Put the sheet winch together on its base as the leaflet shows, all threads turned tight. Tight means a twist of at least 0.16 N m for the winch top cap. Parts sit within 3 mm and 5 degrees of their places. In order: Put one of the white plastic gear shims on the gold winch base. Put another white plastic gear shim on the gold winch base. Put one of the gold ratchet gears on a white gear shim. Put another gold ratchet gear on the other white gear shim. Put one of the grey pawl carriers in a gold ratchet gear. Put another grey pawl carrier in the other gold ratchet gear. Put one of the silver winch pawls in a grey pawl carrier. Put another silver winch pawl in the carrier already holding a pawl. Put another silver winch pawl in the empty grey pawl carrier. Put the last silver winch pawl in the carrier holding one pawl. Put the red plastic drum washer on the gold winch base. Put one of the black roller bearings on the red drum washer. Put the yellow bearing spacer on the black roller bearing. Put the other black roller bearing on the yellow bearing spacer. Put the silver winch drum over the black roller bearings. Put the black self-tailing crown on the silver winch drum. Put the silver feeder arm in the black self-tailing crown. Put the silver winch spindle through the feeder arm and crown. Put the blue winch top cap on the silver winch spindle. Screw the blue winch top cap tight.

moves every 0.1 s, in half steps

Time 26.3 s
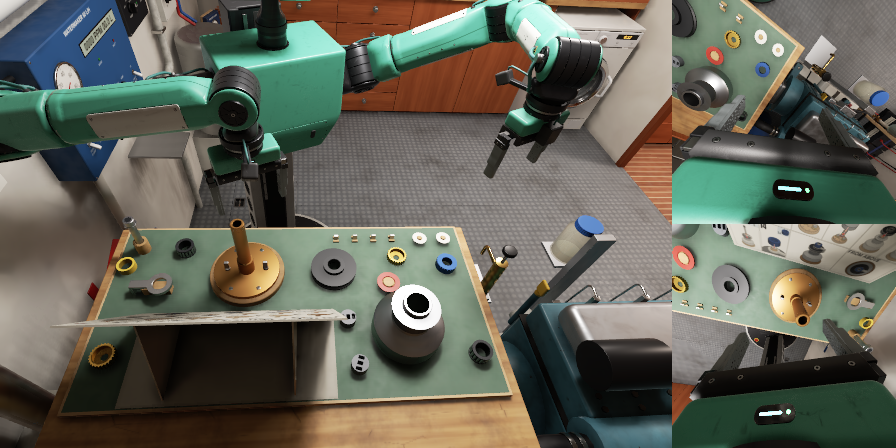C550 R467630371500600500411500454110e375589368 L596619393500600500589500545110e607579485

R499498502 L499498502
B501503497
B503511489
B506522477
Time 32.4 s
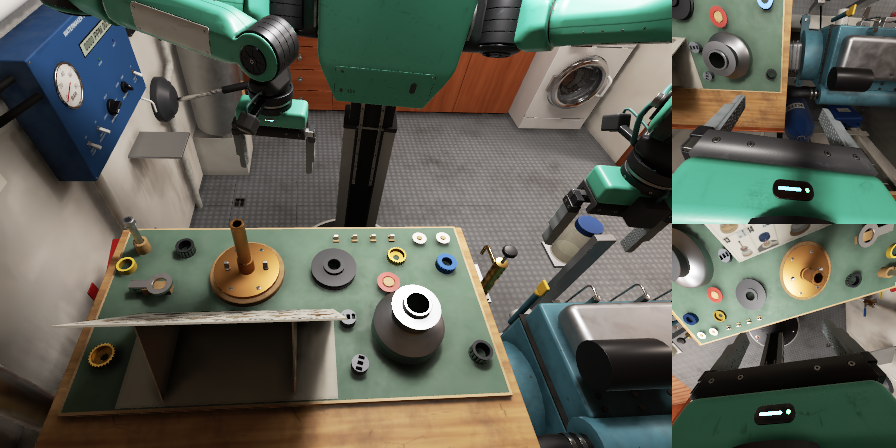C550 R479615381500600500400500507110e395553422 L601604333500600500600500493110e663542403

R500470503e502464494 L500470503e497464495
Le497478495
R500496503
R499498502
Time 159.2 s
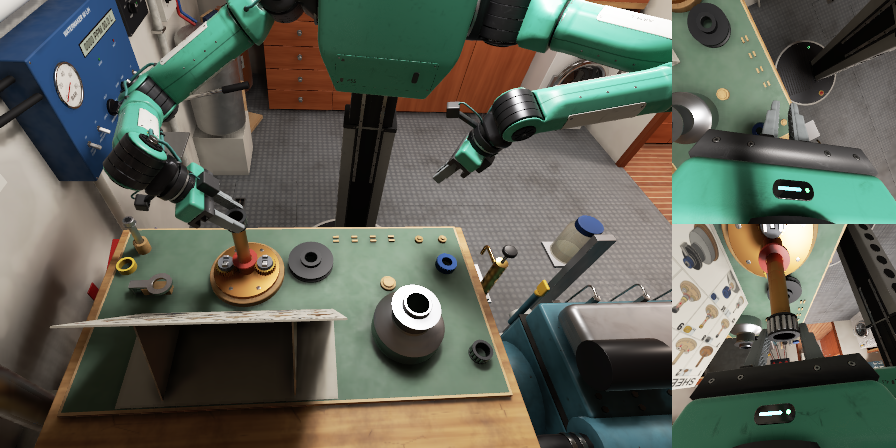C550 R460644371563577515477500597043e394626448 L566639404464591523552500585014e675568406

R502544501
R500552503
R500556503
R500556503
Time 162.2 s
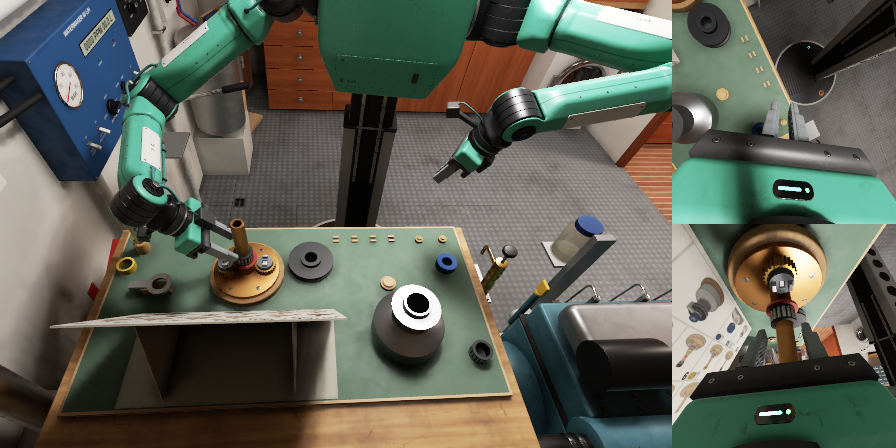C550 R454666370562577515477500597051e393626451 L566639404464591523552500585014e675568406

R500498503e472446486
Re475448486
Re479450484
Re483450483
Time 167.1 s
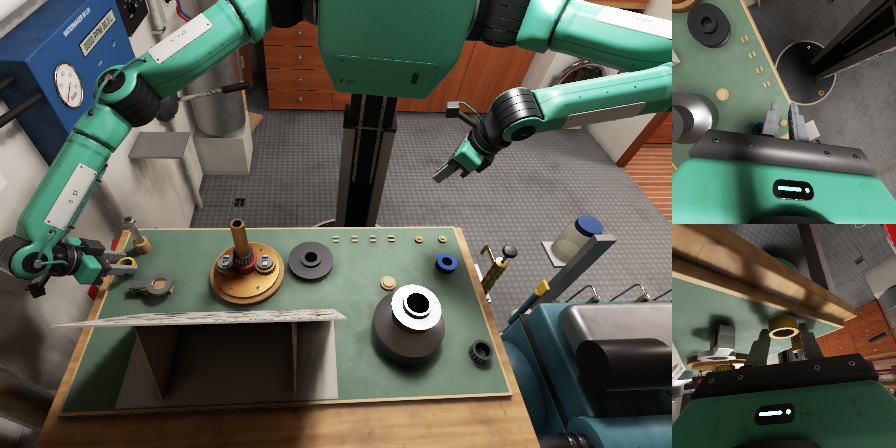C550 R386691374543577548425500567040e396610426 L565639404464591523553500585014e675569406

hold
R503498503
R503494503
R503478503500500500492
R503458503
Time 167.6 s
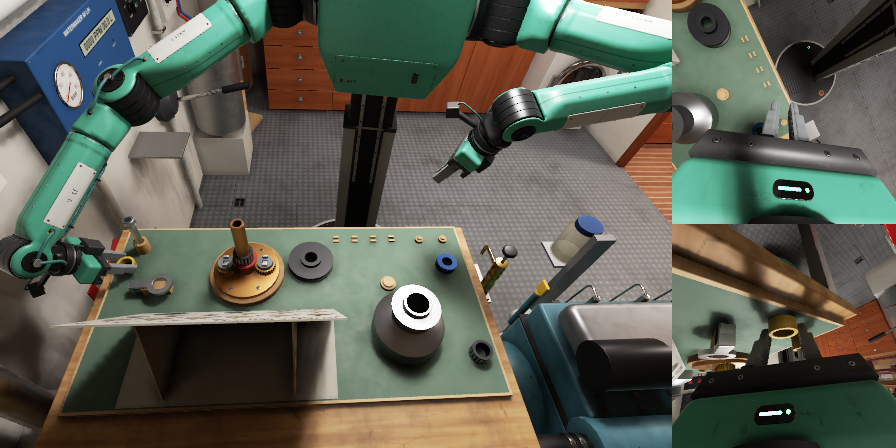C550 R387690374543577548425500567040e395609427 L565639404464591523552499585014e675569406

R513434503500504500500
R524416503500510500500
R533404502498514499500
R538402502498516499500
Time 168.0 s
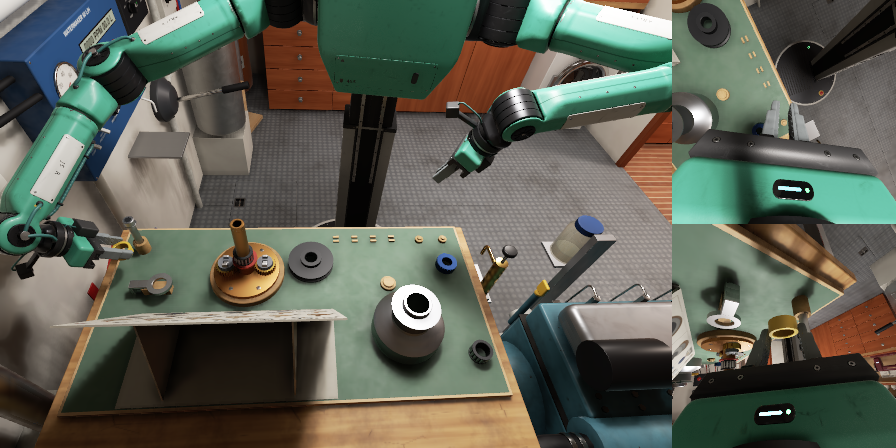C550 R391673374545577545430500571040e387601436 L565639404464591523553499585014e675569406

R540402500501518498500e475462529
R541402499501518498500e479460527
R541404499501518498500
R545408500501518498500
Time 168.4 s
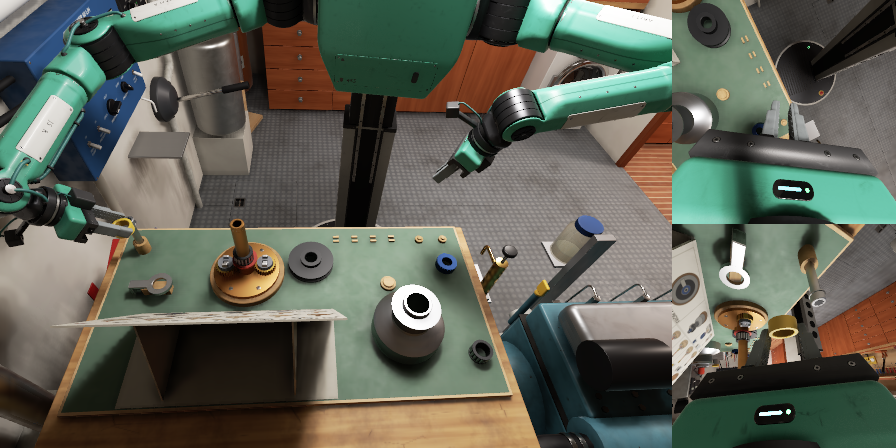C550 R398655374550577539438500579040e382593444 L565639404464591523552499585014e675568406

R559416499500518497500
R574432501500520497500
R588452500500520500500
R598472498500518500500
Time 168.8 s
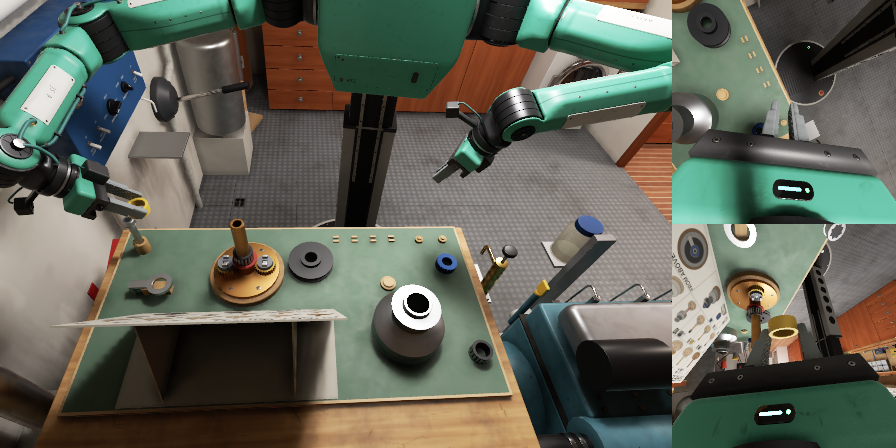C550 R412639373555577532450500587040e379589450 L565639404464591523553499585014e675568405

R602488499501518498500
R603498497500518497500
R603502497498518499500e504504490
R603504497498518499500
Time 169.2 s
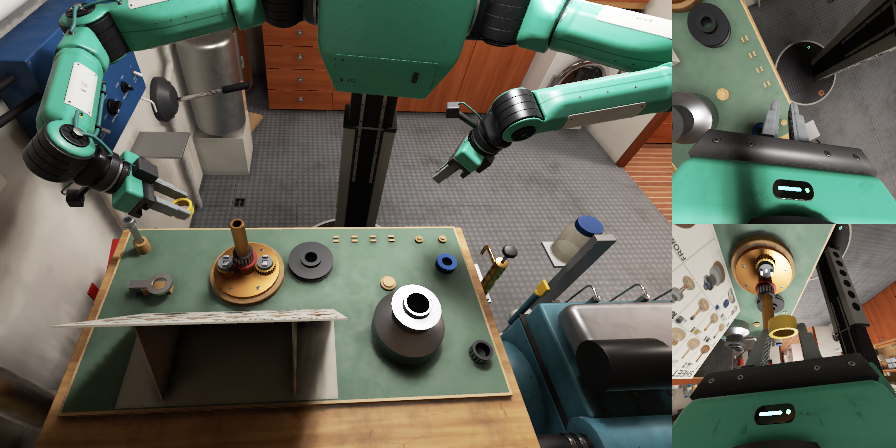C550 R437637372560577523464499593040e379589450 L565639404464591523553499585014e675568405

R600508498498518499500
R595510498500516500500
R575510499500512500500
R551506499498508499500
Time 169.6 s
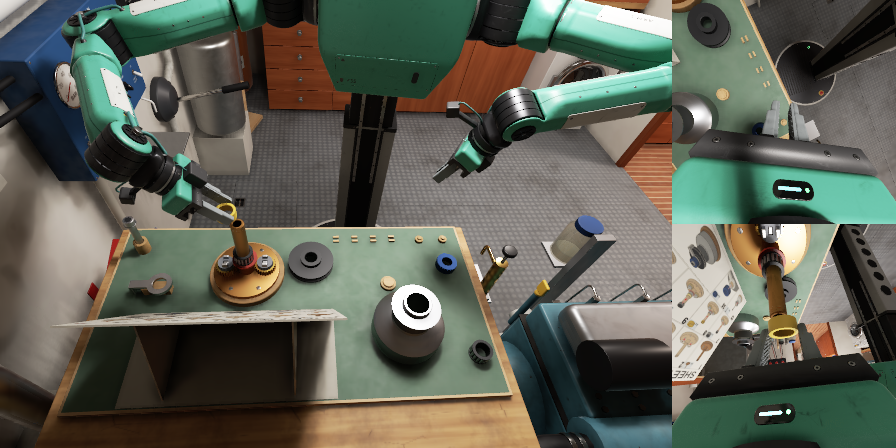C550 R456639371562577517475499597040e381592446 L566639404464591523553499585014e675568406

R526502501
R509500502
hold
hold
hold
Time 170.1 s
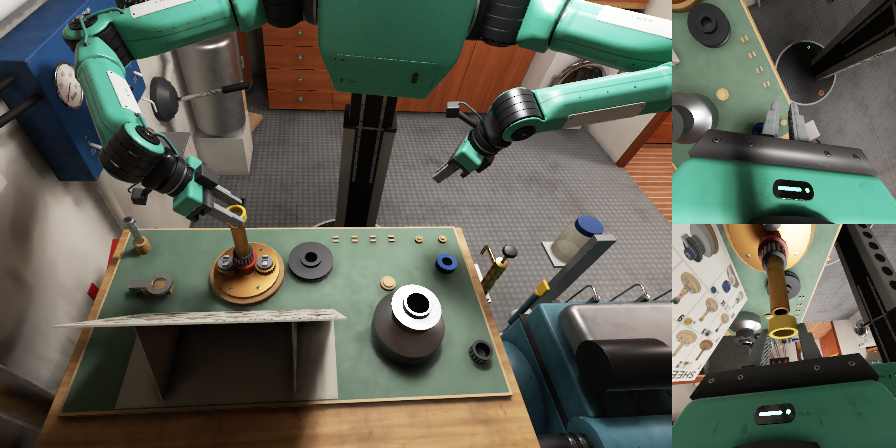C550 R460639371563577515477500597040e381593446 L565639404464591523553500585014e675568406

hold
R500498503
R499500504
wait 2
R502498501
hold
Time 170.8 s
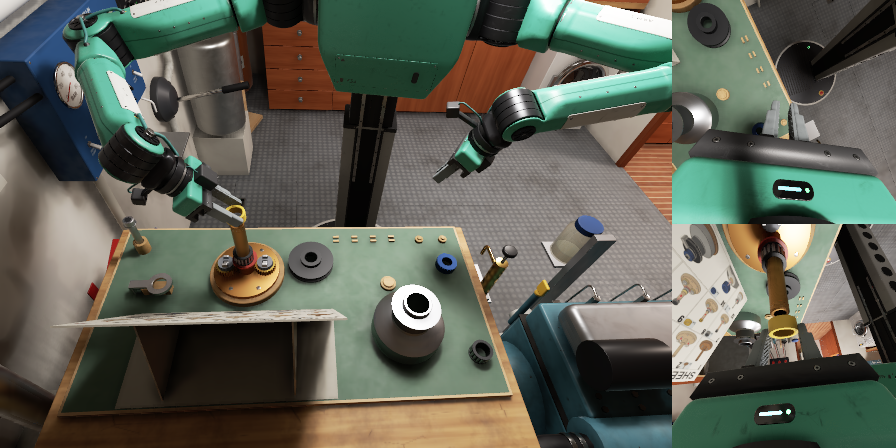C550 R459640371563577515476500597040e381593446 L566639404464591523552499585014e675568406

R502502501
R500514500
R501518498
R502514501
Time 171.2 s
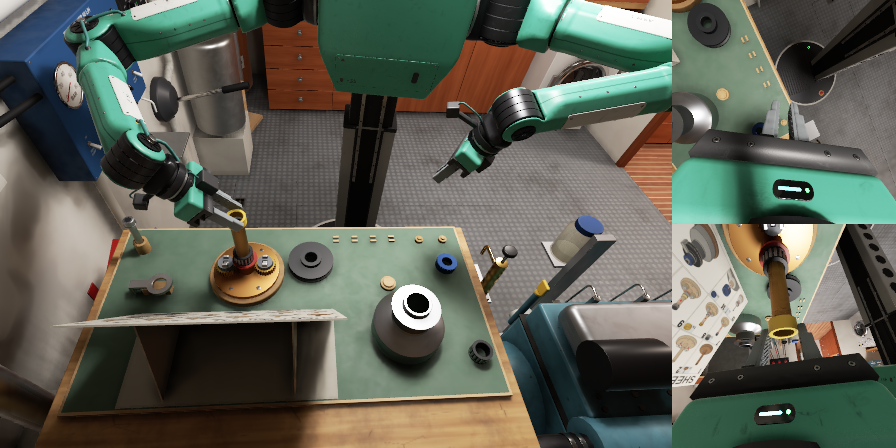C550 R459642371563576515476500597040e381594445 L566639404464591523552499585014e675568406

R502518501
R500526503
R502536501
R502548501
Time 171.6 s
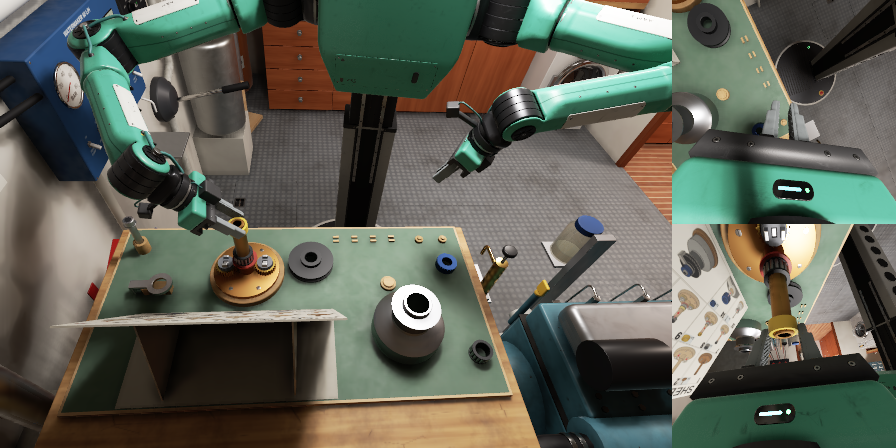C550 R459650371563576515476500597040e382596445 L566639404464591523553500585014e675568406

R502556501e507514492
R502558501
R502552501499502502500
R502546501
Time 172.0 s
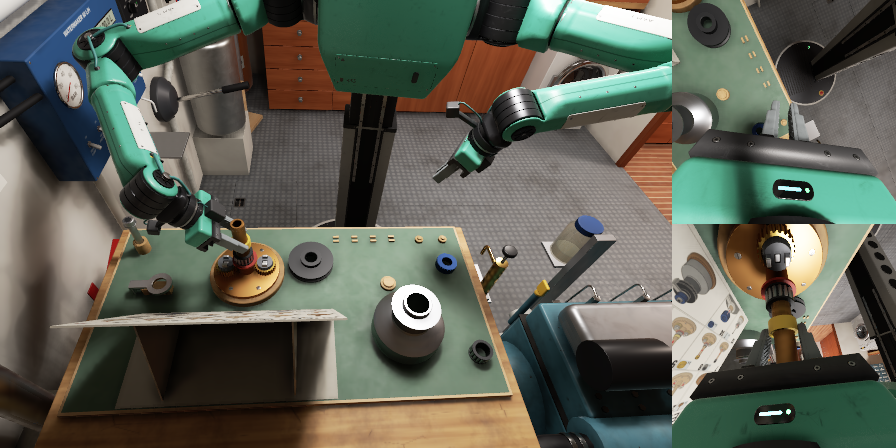C550 R459662371562577515477500597040e383599444 L565639404464591523552500585014e675568405

R502536501
R502526501
R502516501
hold
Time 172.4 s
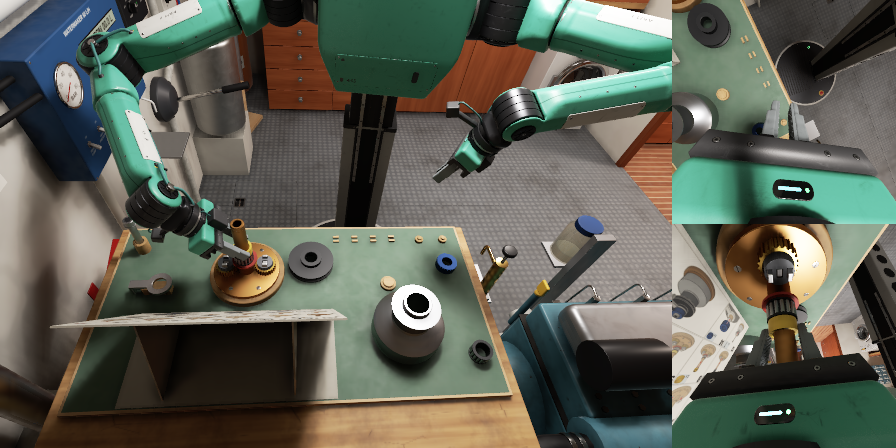C550 R459667371563577515477500597040e384602444 L566639404464591523553500585014e675568405

hold
hold
R500502503500500500510
R500502503500500500508
hold
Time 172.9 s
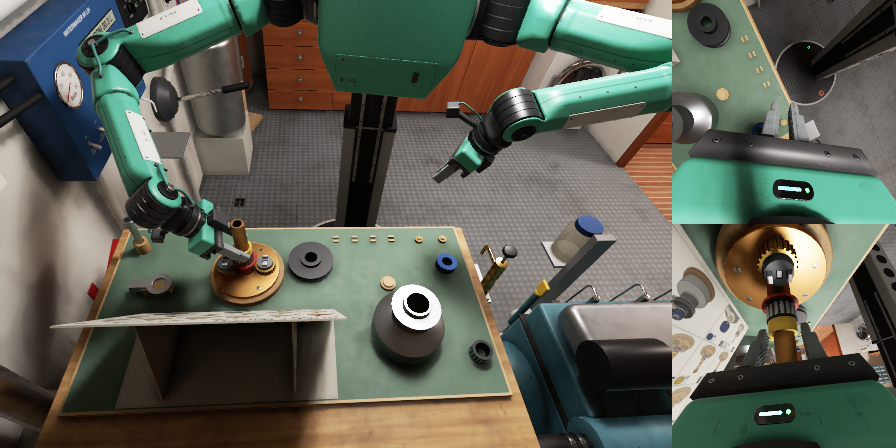C550 R459668371563576515477500597048e384602444 L566639404464591523552499585014e675568405

hold
R494486500 L504504493499500502540
R481470497 L511514472500498503540
R463460500499496502500 L518526449502498504534
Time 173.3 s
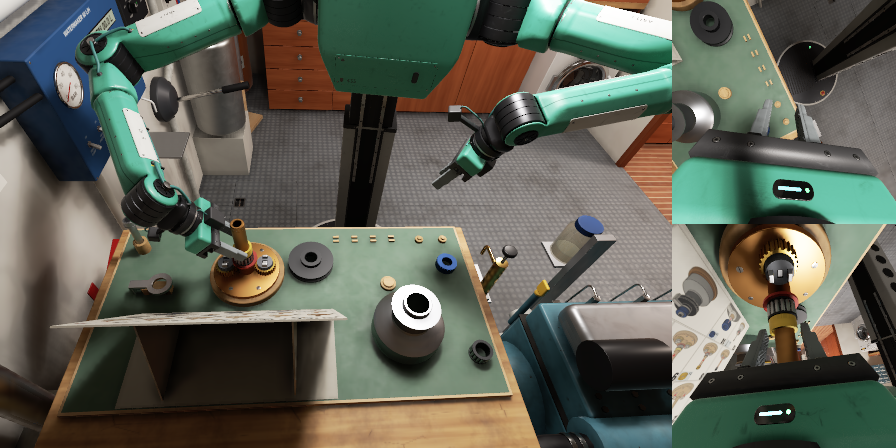C550 R457665371563577515477500597048e383601445 L566640401463590522552500585045e676569406

R444458509499492504500 L524538428503498505500
R426462521498484509500 L527544415505498507500
R412470534495476514500 L530544412503496508500e498518496
R401476543494472516500e481464534 L530544412503496508500
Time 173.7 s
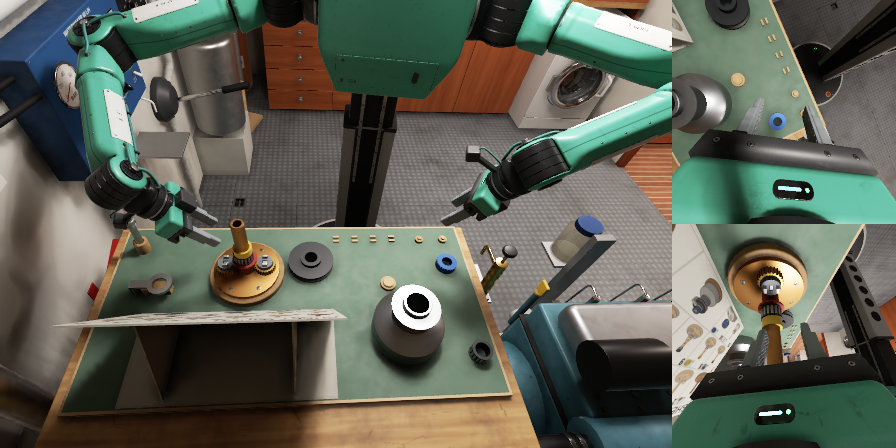C550 R444658373557580519468500595048e380595450 L571648386459588525551499586058e676574407

R398476546494470516500 L530544412502496507500
R398478544493470517500 L527544412502498507500
R401482543491472516500 L528546410505498507500
R412484537494476513500 L528544410505496507500
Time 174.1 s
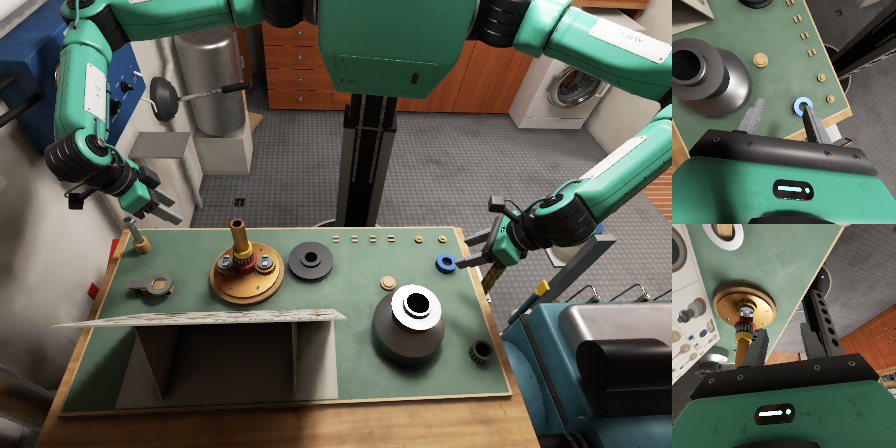C550 R419653384540588525446501584048e376587460 L578660363453584527549499587058e672580403

R435488528495480509500 L527544412502496507500
R460492518496486507500 L527544409502496507500
L528546410502496507500
R499498502 L527544412502496507500e448540462
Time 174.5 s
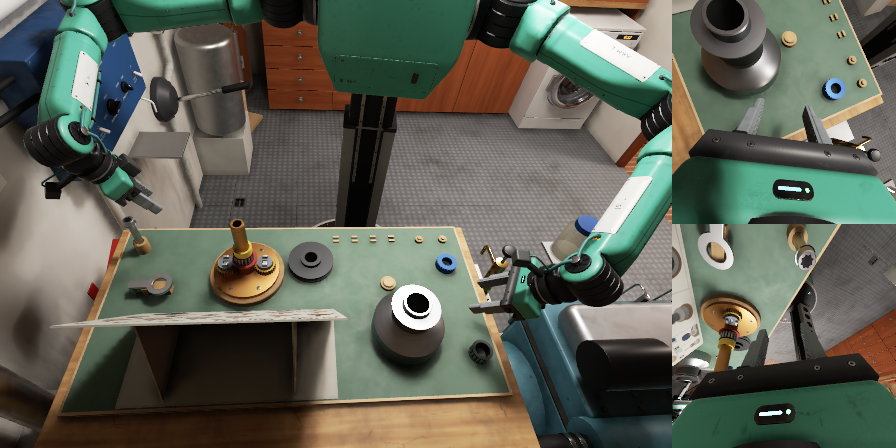C550 R409651388533591526438500578048e375584464 L584670343447580528547500588058e664589396

L527544409502496507500e436542457
L523538422503498505500e434538460
L517528444502498504500
R502498504 L509514468
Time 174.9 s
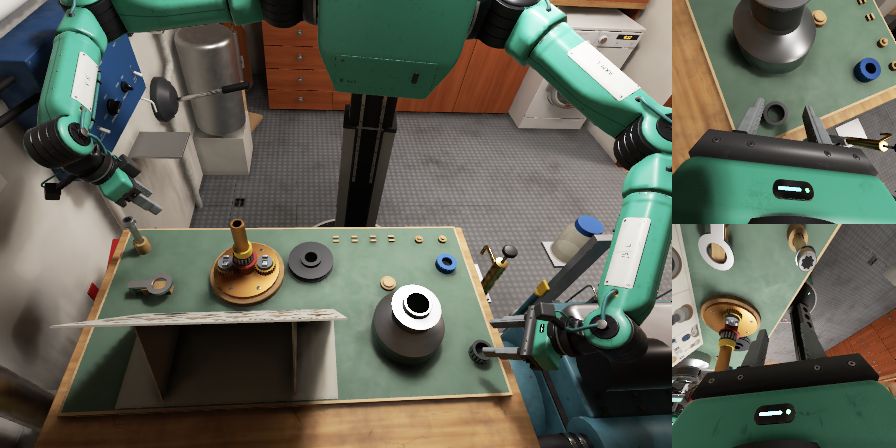C550 R409651387533591526438500578048e375584464 L589678325443576529545500589058e652597389

L504504490
hold
hold
hold
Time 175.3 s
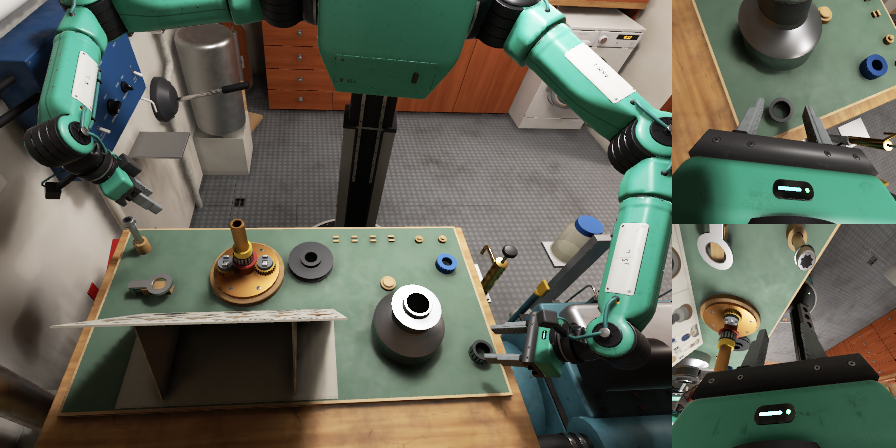C550 R409651388533591526438500578048e375584464 L589679324443577529545500589058e651598388

hold
L502498501
L503498500
hold
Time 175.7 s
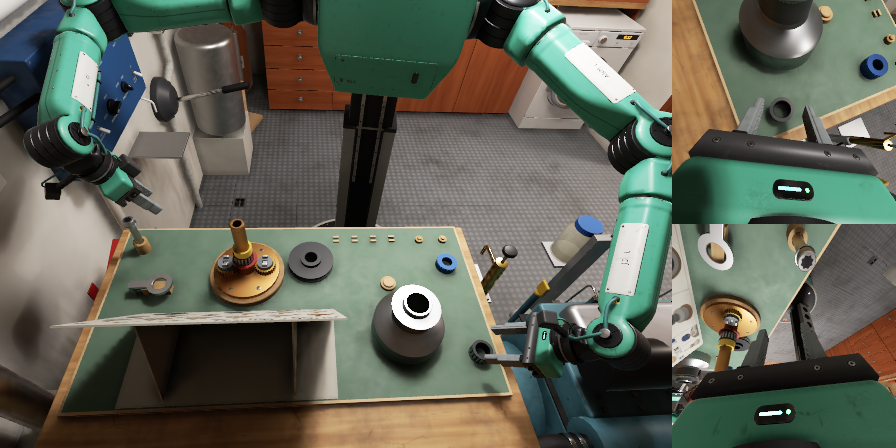C550 R409651388533591526438500578048e375584464 L589679323443577529545500589058e650598388

hold
hold
L495516506
L489534509
